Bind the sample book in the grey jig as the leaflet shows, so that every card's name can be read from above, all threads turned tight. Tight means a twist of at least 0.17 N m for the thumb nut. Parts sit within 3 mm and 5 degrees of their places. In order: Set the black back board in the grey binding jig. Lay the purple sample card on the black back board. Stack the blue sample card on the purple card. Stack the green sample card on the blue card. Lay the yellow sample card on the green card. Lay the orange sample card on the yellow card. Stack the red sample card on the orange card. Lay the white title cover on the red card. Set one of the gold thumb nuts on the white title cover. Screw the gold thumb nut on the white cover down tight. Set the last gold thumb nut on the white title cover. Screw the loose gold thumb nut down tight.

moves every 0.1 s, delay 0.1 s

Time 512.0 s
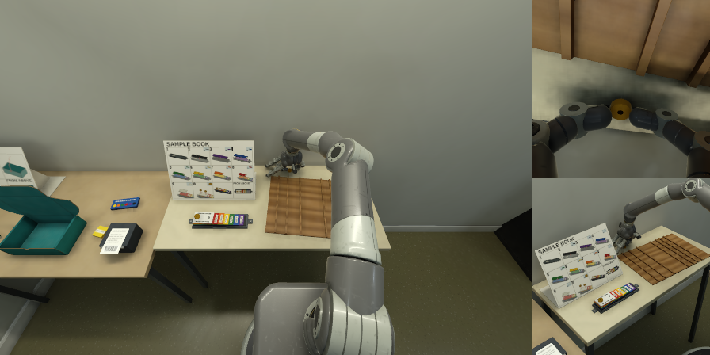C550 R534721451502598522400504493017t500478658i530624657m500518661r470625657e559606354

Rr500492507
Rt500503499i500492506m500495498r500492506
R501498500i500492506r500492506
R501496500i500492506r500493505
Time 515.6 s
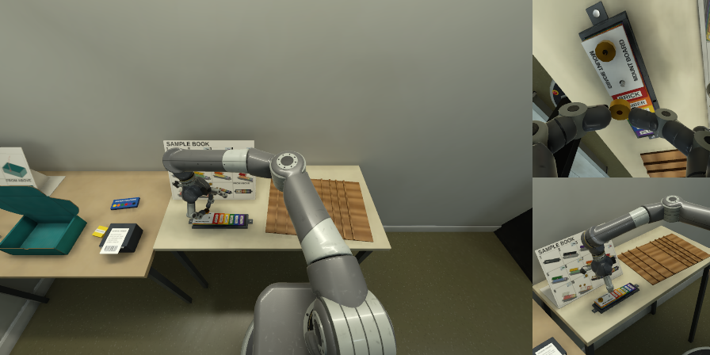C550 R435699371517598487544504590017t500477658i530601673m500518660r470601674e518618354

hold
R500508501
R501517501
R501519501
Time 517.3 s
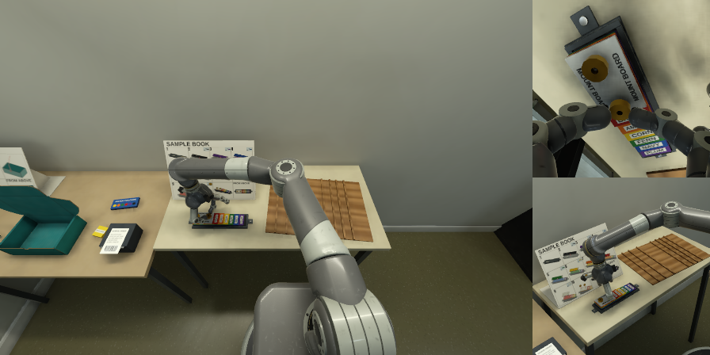C550 R436711372514598486557503582017t500477658i530601673m500518660r470601674e519624354

R502502500502557502500e526487505
R502501499503555501500
R502501499503553500500e518481502
R501501499503551500500
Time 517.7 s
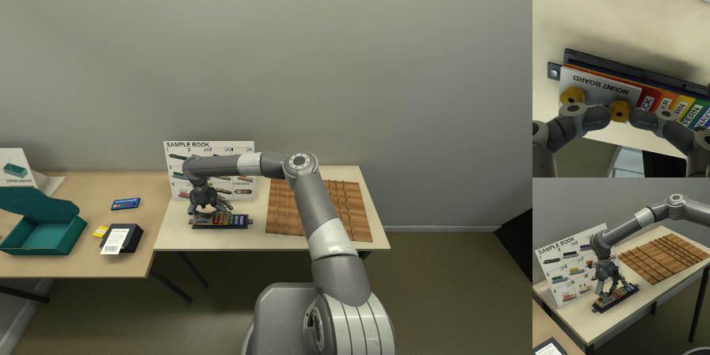C550 R436712372498599485599503511017t500477658i530601673m500518659r470601674e529618356

R500501499502549500500
R500501498502547499500e501475497
R499501499502547498500
R499500499501547498500
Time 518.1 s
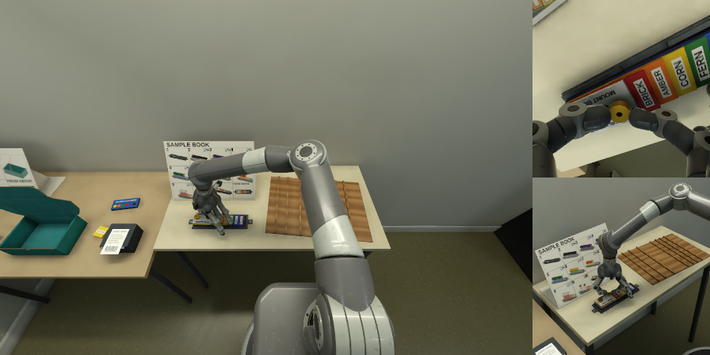C550 R436711371490599493579504439017t500477658i530601673m500518659r470601674e532607355

R499500499501547498500e485474493
R499501499500547498500
R499501500500548498500
R499500500500548497500
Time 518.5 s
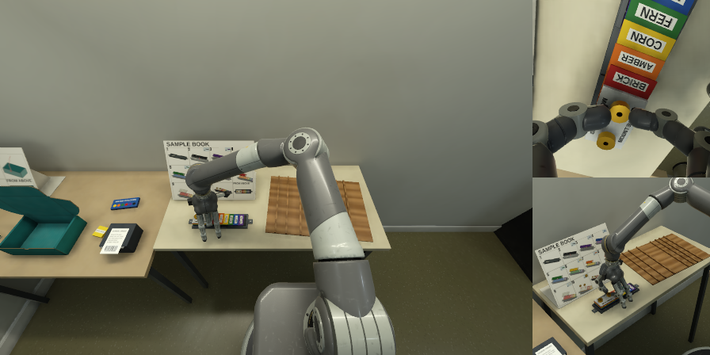C550 R436711371491600501519503402017t500477658i530601673m500518659r470601674e526595352

R499500500499550497500e474482488
R499501501498552497500t500504497i500499500m500496499r500499500
R499500502498554498500
R499500502498555498500
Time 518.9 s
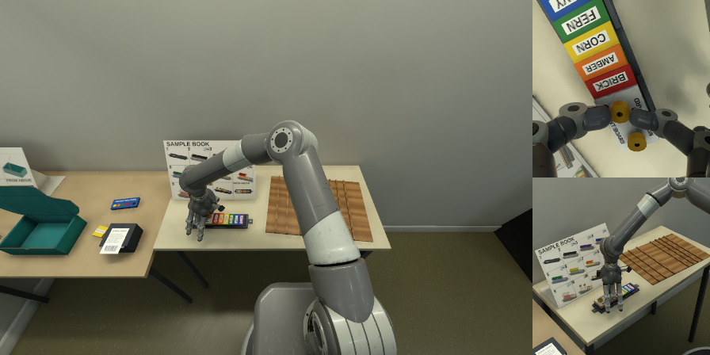C550 R435711371498600504445502416017t500478658i530601674m500518659r470600674e515586347

R499500502497549498500e483495492
R500500502498528499500
hold
hold
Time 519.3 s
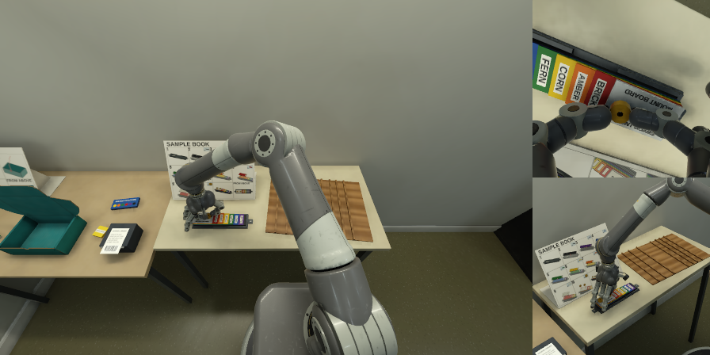C550 R435711371502600501405502469018t500478658i530600674m500518660r470600674e508583343

Rt500503499
R500500501500495500500t500501499m500498499
R500500500500476500500t500499500m500501500
R501500500500455500500t500498500m500502500
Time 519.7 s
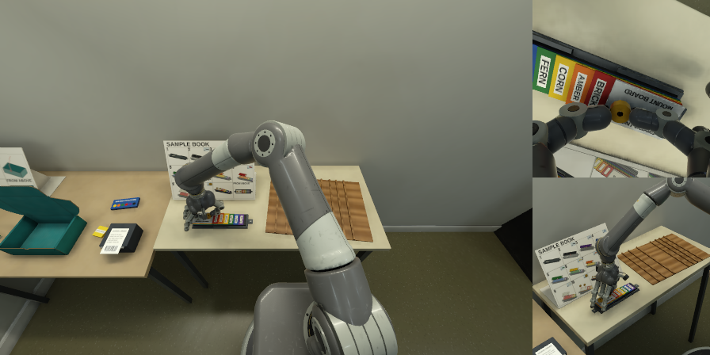C550 R435711371502600501406502467018t500478658i530600674m500518660r470600674e508583343

R501500500500446500500t500497500m500503500
R501500499500445500500t500498500i500508496m500503500r500508496e518517512
R500500499500445500500i500515491r500515491
R501500499500445500500i500516490r500516490e518519511
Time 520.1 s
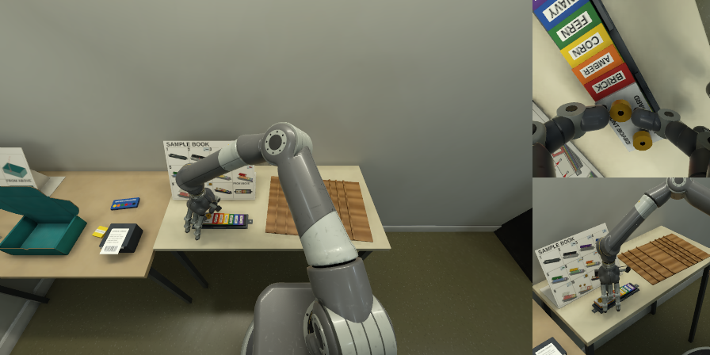C550 R435711371501600502454502411022t500475658i530602673m500521660r470602673e515588347

R501500499500447500500i500515489m500501500r500515489
R501501500501448500500i500510492r500510492e516520509
R500500501501448500500i500507494r500507494
R500500500500448500500e515523508
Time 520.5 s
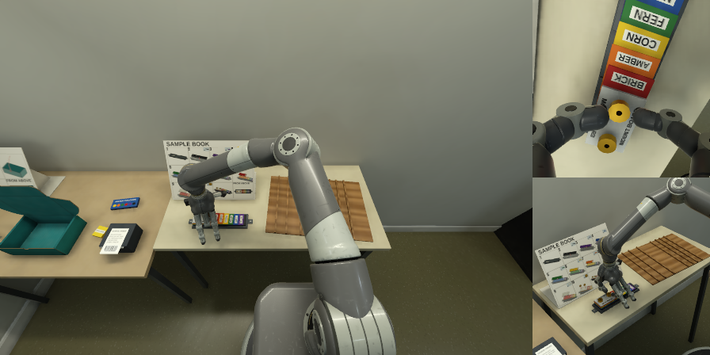C550 R436711371499600502534502406024t500475657i530621660m500522660r470621660e522596352

R501500500500449500500
R501501501500449500500r500501499
R500500501500449500500e509523505
R500500500500450500500
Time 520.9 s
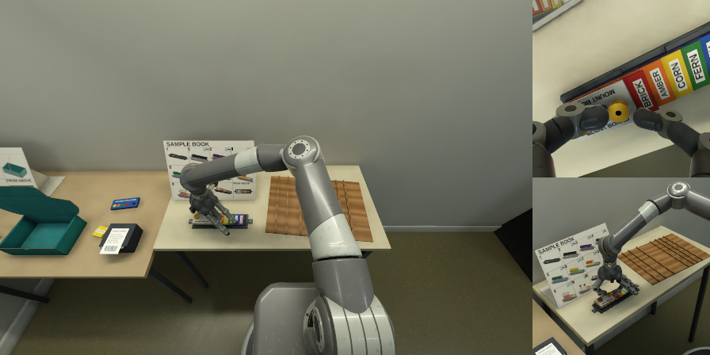C550 R436711371498600501591502459024t500475658i530624657m500522660r470624657e528606355

R501500501500451500500
R500501500500450500500e507522502
R500500501500450500500
R500500501500450500500e504522501
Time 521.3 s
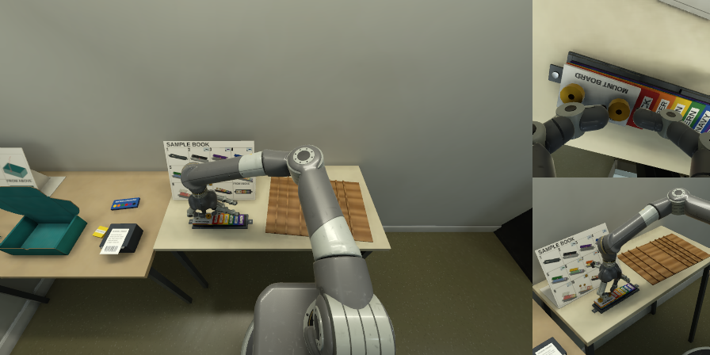C550 R436711371498600500594502534024t500475658i530624657m500522660r470624657e531615356

R499499500500449500500
R499501499500448500500e500521500
R499500500500448500500
R500501500500448500500e498518499
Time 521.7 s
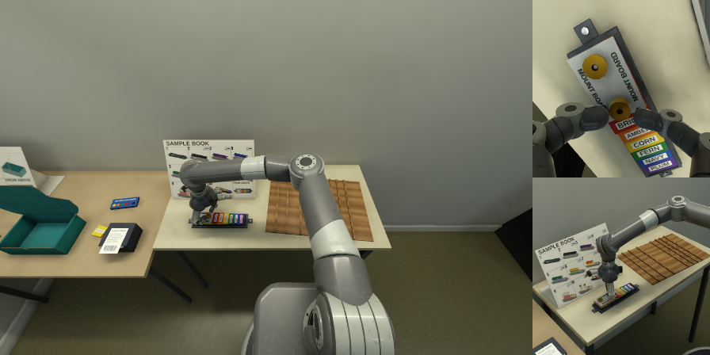C550 R435710372499600498541502591024t500475658i530624657m500523660r470624657e532623356

R500500500500448500500e500520498
R499500499500449500500
R499500500501451500500e498517498
R499500500501468500500
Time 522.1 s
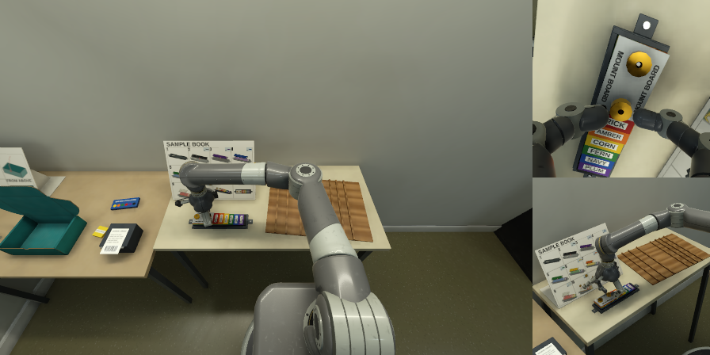C550 R435711372500600498464502593024t500475658i530624657m500523660r470624657e532632356

R500500500500489499500
R501500500
hold
hold
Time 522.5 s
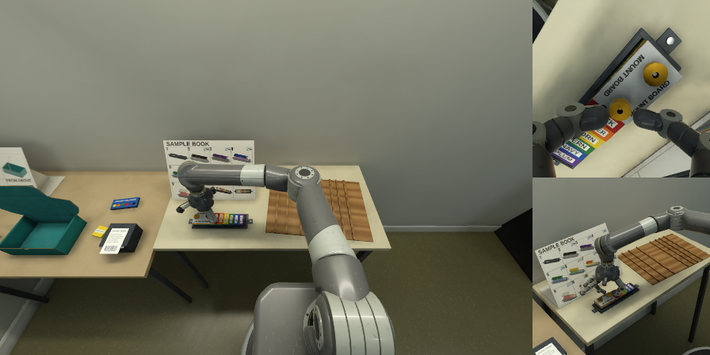C550 R435711372502600499439502579024t500475658i530624657m500523660r470624657e531635355

hold
Rt500505500m500495500
hold
Rm500495500
Rt500503500m500495500
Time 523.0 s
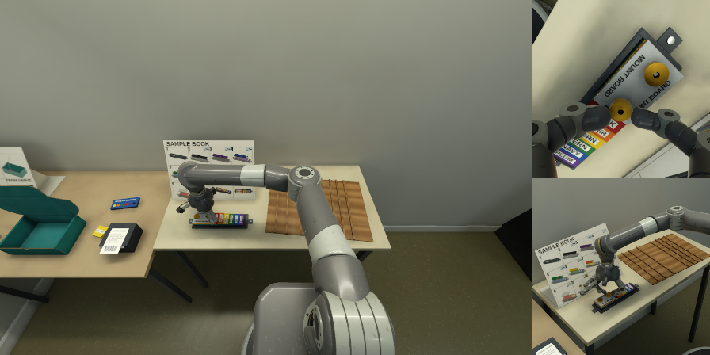C550 R435711372502600498439502579018t500478658i530624657m500519660r470624657e531635355

Rt500500499m500498499
Rt500501498i500496504m500495497r500495504
Rt500503497i500493506m500493495r500493506
Ri500493506m500493496r500492506
R500500500500510501500t500505498i500492506m500492496r500492506
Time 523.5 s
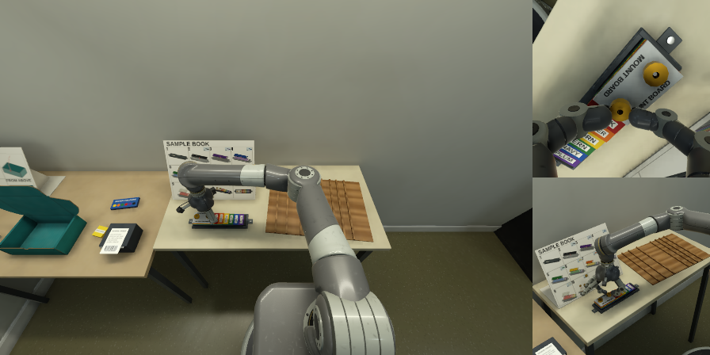C550 R435711372502600498439502579017t500478657i530620661m500518660r470619661e531635355

R500500500500531501500i500492506m500492497r500492506e503493501
R501501500500546500500i500492506r500492505
R501501500500551500500i500492505r500492505e501483502
R501501500500552500500i500492505r500492505
